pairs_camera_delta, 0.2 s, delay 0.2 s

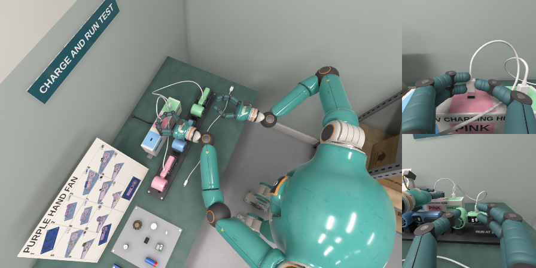R 80 -138 991, -94 -32 10, 34 -88 33, 27, tips 0 -23 146, 12 22 147, -12 22 146. L -188 -63 960, -91 -38 18, 42 -82 40, 8, tips 0 17 129, 12 -6 130, -12 -10 131. Base. Camera 1012, 1 -35 -94

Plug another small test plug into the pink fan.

R: position x=+0 y=+0 z=+0 rotation rx=+0.0 ry=+0.1 rz=+0.1 grip=+1 thumb thumb_x=+0 thumb_y=+0 thumb_z=+0 index index_x=+0 index_y=+0 index_z=+0 middle middle_x=+0 middle_y=+0 middle_z=+0 | L: position x=+0 y=+1 z=+2 rotation rx=+0.0 ry=+0.0 rz=+0.0 grip=-8 thumb thumb_x=+0 thumb_y=-9 thumb_z=-5 index index_x=+0 index_y=+8 index_z=-4 middle middle_x=+0 middle_y=+8 middle_z=-5 | base forward=+0 left=+0 turn_left=+0.0
